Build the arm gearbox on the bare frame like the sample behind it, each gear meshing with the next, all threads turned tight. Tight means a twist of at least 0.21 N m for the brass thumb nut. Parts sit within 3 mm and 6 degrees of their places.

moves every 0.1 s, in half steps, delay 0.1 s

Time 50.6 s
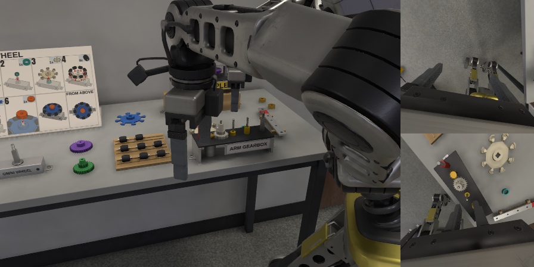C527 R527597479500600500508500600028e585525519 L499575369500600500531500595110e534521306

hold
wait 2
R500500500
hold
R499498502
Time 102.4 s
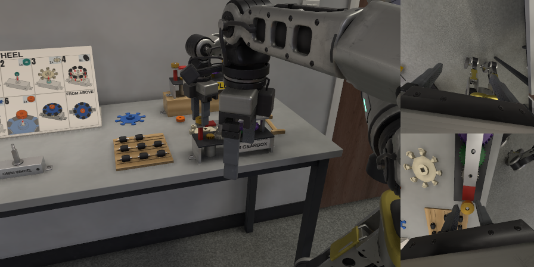C527 R501607473500600500572500430037e566555505 L518575369500600500534500594110e551521305

R500500500500390500500
R500500500498390499500
R500500500500392500500
R499500502500392500500
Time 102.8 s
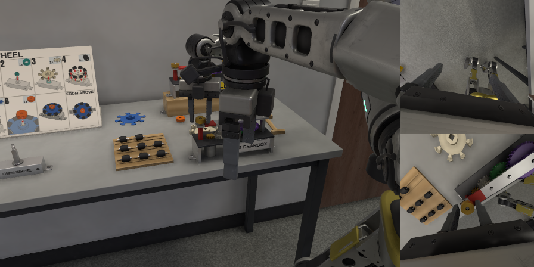C527 R501607473500600500600500505037e566557505 L518575369500600500534500594110e551521305

R500500500500392500500
R500502500500392500500
R500500500500390500500
R500500500500390500500e502496501
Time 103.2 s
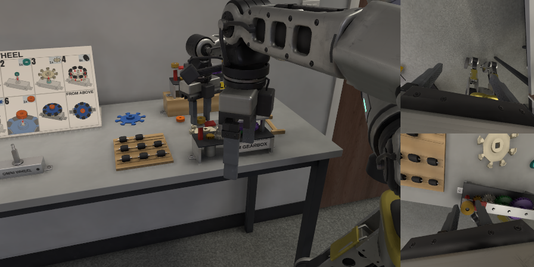C527 R501607473500600500564500577037e565558505 L518575369500600500534500594110e551521305

R500500500500392500500
R500500500500392500500
R500500500500398500500
R500500500500436500500
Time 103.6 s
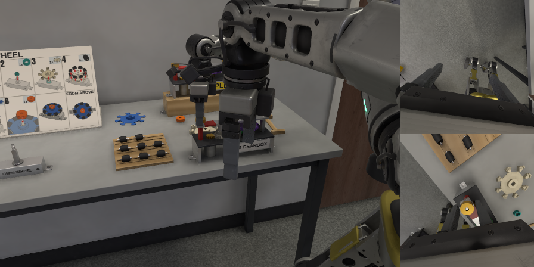C527 R501607473500600500489500599037e565558505 L518575369500600500534500594110e551520305

hold
hold
R500500500502500501463
hold
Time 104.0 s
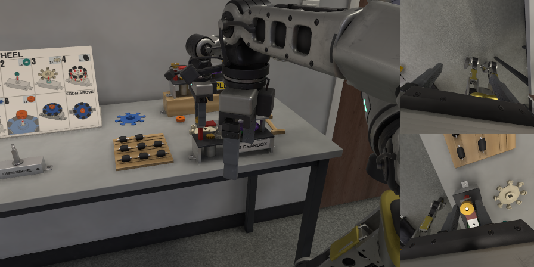C527 R502607473500600500479500598032e565558505 L518575369500600500534500594110e551520305

hold
hold
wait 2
R499500502500546500500
R499500502500592500500
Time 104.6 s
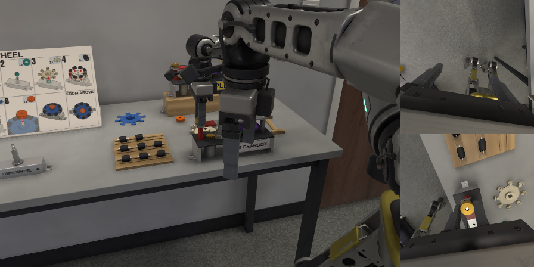C527 R502607472500600500493500600029e565558505 L518575369500600500534500594110e551520305

R499500502500608500500
R499500502500610500500
R499500502500610500500
R500500500500608500500
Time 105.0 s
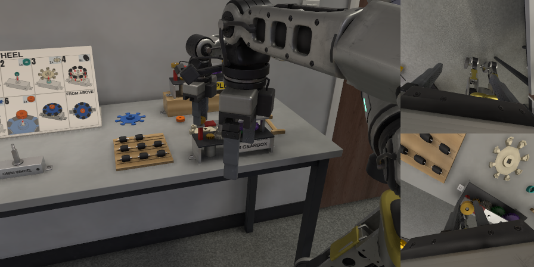C527 R502607473500600500568500573029e565558505 L518575369500600500534500594110e551520305

R500500500500608500500e499490497
R500500500500608500500
R498500499500610500500
R498500499500610500500
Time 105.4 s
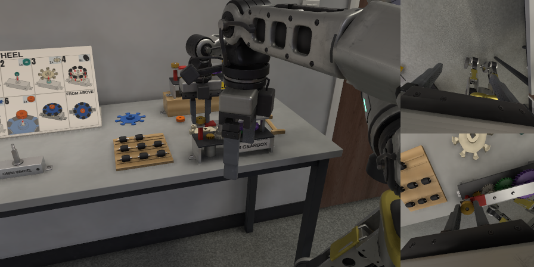C527 R502607473500600500600500500029e565556505 L518575369500600500534500594110e551521305

R498500499500608500500
R497500501500608500500
R497500501500610500500
R497500501500610500500e503488499
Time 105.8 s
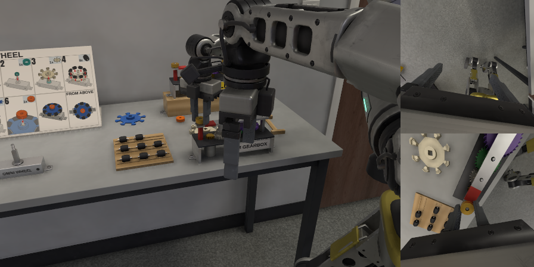C527 R502607473500600500568500427029e566556505 L518575369500600500534500594110e551521305

R497500501500608500500
R497500501500608500500
R497500501500610500500
R497500501500610500500
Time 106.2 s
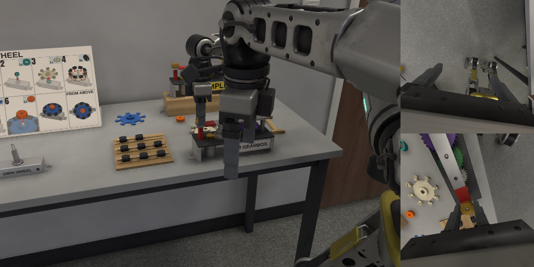C527 R502607472501600500493500400029e566554505 L518575369500600500534500594110e551521305

R497500501500608500500
R497500501500608500500
R497500501500610500500
R497500501502610501500e501484496
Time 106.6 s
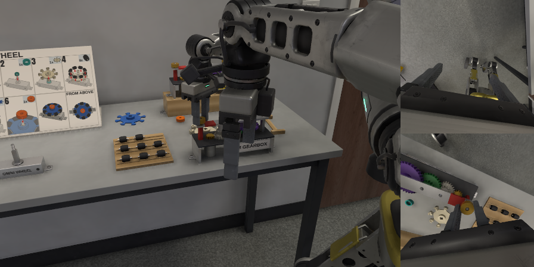C527 R502607472500600499422500437029e566552505 L518575369500600500534500594110e551521305

R497500501502608501500
R497500501500608500500
R497500501500610500500
R499500502500610500500
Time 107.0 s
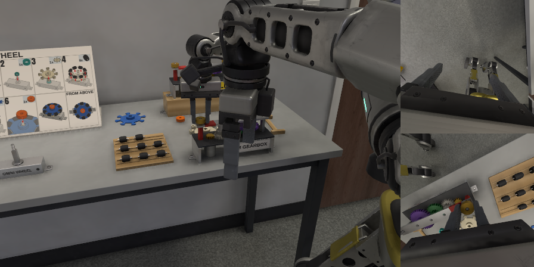C527 R502607472500600500401500514029e566550504 L518575369500600500534500594110e551520305

R499500502500608500500
R499500502500600500510
R499500502500564500508
hold
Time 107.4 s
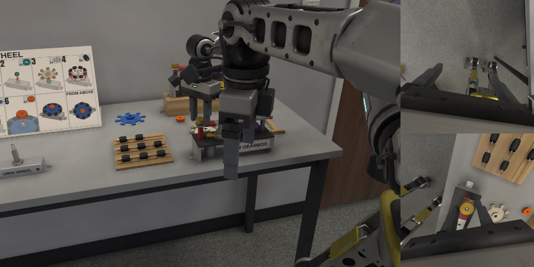C527 R502607473500600500432500573038e567548504 L518575369500600500534500594110e551520305

hold
R500500500500492500500
R500500500500454500500
R500500500500414500500
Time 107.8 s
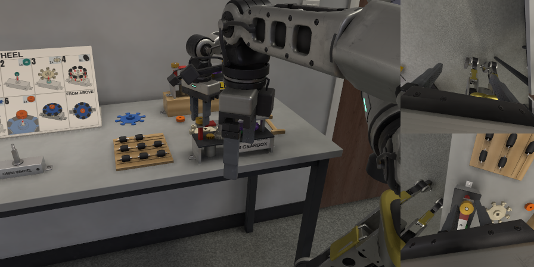C527 R501607473500600500423500564037e566549504 L518575369500600500534500594110e551520305

R500500500500396500500
R500502500500392500500
R500500500500390500500e498504499
R500500500502390501500
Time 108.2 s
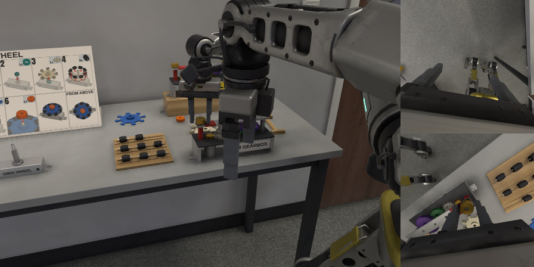C527 R502607473500600499401500489037e566551504 L518575369500600500534500594110e551520305

R500500500502392501500
R500500500500392500500
R500500500500392500500
R500500500500390500500
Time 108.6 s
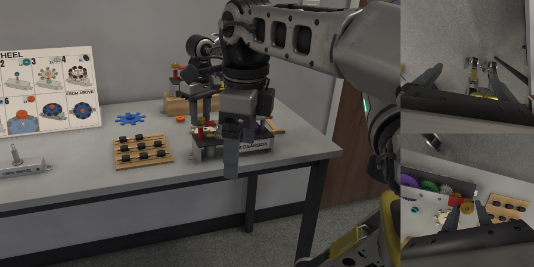C527 R501607473500600500440500420037e566553505 L518575369500600500534500594110e551521305

R500500500500390500500
R500500500500392500500
R500500500500392500500
R500500500500392500500
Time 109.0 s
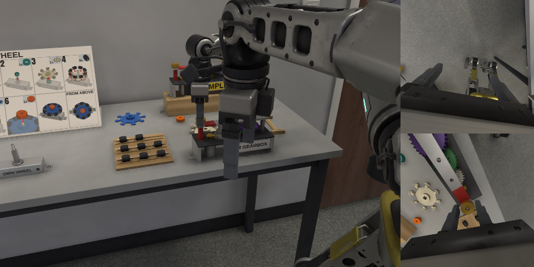C527 R501607473500600500519500402037e566555505 L518575369500600500534500594110e551521305

R500500500500392500500
R500502500500390500500e500500500
R500500500500390500500
R500498500500392500500
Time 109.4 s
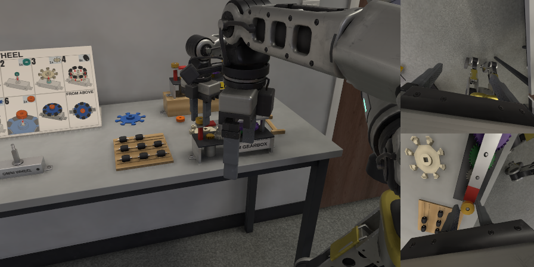C527 R501607473500600500585500447037e566555505 L518575369500600500534500594110e551520305

R500500500500392500500
R500500500500392500500
R500500500500392500500
R500500500500390500500
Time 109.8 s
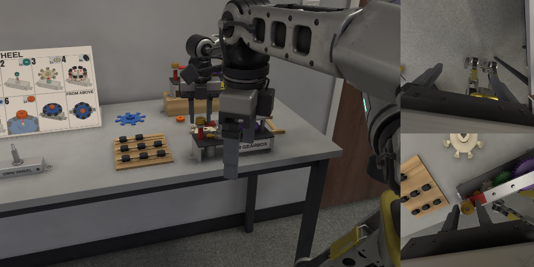C527 R501607473500600500597500526037e566557505 L518575369500600500534500594110e551520305

R500502500500390500500
R500502500500392500500
R500500500500392500500
R500498500500392500500
